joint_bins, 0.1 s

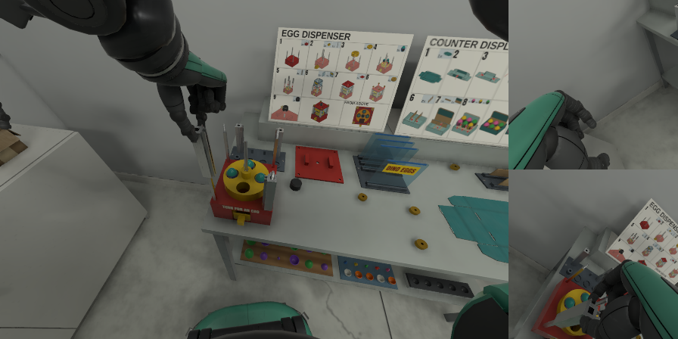R joints 128 12 -93 106 87 -98 109, 408 59 1103, -2 0 -100, 95 -31 -2, 10, tips 15 30 124, 15 64 125, 7 45 63, -10 43 56, -22 42 51. L joints 103 95 -75 106 97 -73 -3, 453 440 1088, 0 0 -100, -97 25 0, 24, tips 15 -20 124, 15 -74 125, 7 -43 74, -10 -40 66, -21 -39 59. Torso joints 245. Base. Head -6 41. Camera 137 -9 1294, 66 -8 -75, -11 -99 1

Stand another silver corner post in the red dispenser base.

124 127 123 132 123 132 133 0 129 128 128 128 128 128 128 128 128 128 128 128 128 128 128 128 128 128 128 128 128 128 61 128 128 128 128 128 128 128 128 128 128 128 128 128 128 128 128 128 128 128 128 128
